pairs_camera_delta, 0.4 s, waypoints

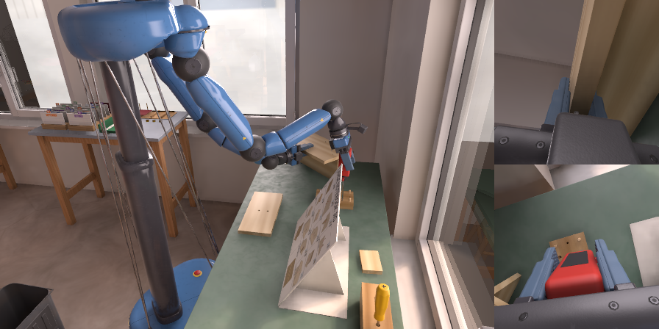R 391 -2 1380, 38 87 32, -34 45 -82, 46. L 289 -75 1679, 85 -27 45, 5 89 45, 19. Base. Camera 1648, -6 -89 -46

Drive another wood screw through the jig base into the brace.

R: position x=+0 y=+6 z=+3 rotation rx=-0.1 ry=-0.1 rz=+0.2 grip=-10 | L: position x=+0 y=-1 z=+0 rotation rx=-0.7 ry=+0.3 rz=-0.5 grip=-19 | base forward=+0 left=+0 turn_left=+0.0
